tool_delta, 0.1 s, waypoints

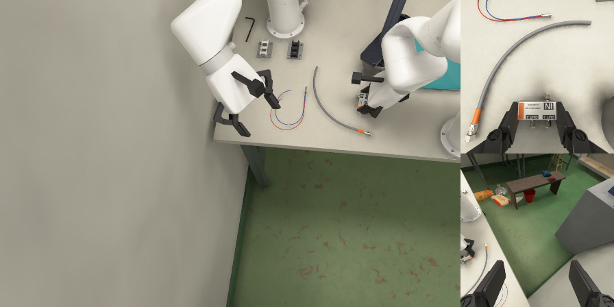R -110 904 433, 47 67 -57, -70 -11 -70, 89. L 173 1219 613, -48 87 13, 26 0 96, 54. Camera 1247, -18 92 36, 98 19 0

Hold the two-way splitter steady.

L510500483500500500491
